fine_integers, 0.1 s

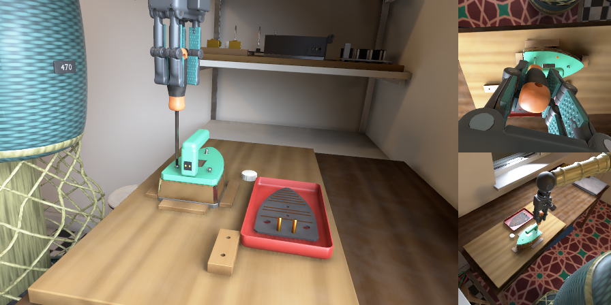R 546 -113 237, 0 0 -100, 17 99 0, 31. Camera 798 -593 280, -29 90 -31, 94 32 5
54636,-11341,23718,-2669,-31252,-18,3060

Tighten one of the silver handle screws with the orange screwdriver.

54517,-11328,23497,-8584,-30169,-39,2579
